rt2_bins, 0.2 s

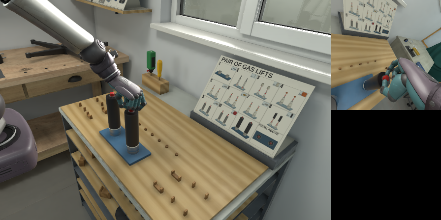R 458 -100 209, 0 0 -100, 64 -77 -1, 5, tips 18 32 106, 18 60 108, 7 45 63, -10 43 56, -22 42 51. Base. Camera 101 -680 629, 57 64 -52, 77 -64 5

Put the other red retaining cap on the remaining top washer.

0 128 128 128 128 128 128 240 129 125 129 127 133 130 128 128 128 128 128 128 128 128 128 128 128 128
